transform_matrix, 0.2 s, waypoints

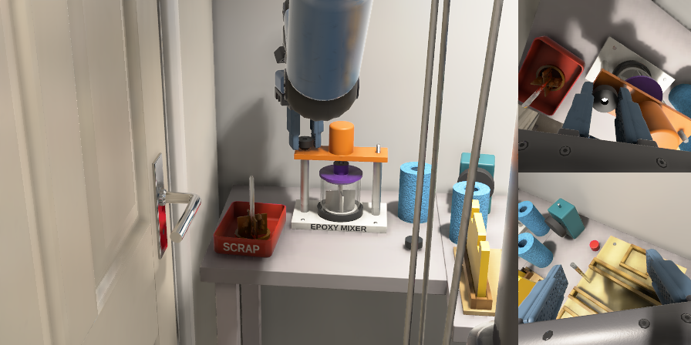R 580 -234 196, 60 49 -63, 63 -78 -1, 94. L 621 295 145, 0 0 -100, 35 -94 0, 29. Base. Camera -775 181 666, 91 13 -38, 13 -99 -1
right matrix: 0.492 0.627 0.604 0.580 0.390 -0.779 0.491 -0.234 0.778 -0.007 -0.628 0.196; gripper: 0.094
left matrix: 0.936 0.353 0.002 0.621 0.353 -0.936 0.001 0.295 0.002 0.000 -1.000 0.145; gripper: 0.029
base: 0.000 0.000 0.000

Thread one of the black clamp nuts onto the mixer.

right matrix: 0.493 0.627 0.603 0.581 0.390 -0.779 0.491 -0.234 0.778 -0.007 -0.628 0.196
left matrix: 0.936 0.353 0.002 0.621 0.353 -0.936 0.001 0.294 0.002 0.000 -1.000 0.142; gripper: 0.038
